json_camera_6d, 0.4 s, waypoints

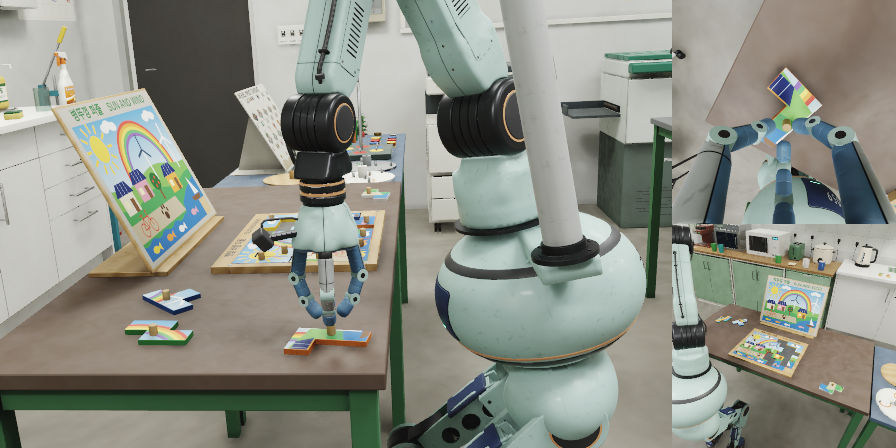R -9 115 961, 5 97 25, 0 -25 97, 23, tips 0 -20 146, 17 10 147, -17 10 147. Base. Camera 402, -6 -97 -26
{"arm": {"position": [-0.009, 0.115, 0.961], "rotation": [-0.999, 0.050, 0.018, 0.005, -0.252, 0.968], "gripper": 0.023, "thumb": [0.000, -0.020, 0.146], "index": [0.017, 0.010, 0.147], "middle": [-0.017, 0.010, 0.147]}, "base": [0.000, 0.000, 0.000]}

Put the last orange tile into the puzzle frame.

{"arm": {"position": [-0.008, 0.122, 0.966], "rotation": [-0.999, 0.049, 0.018, 0.005, -0.252, 0.968], "gripper": 0.023, "thumb": [0.000, -0.020, 0.146], "index": [0.018, 0.010, 0.147], "middle": [-0.017, 0.009, 0.147]}, "base": [0.000, 0.000, 0.000]}
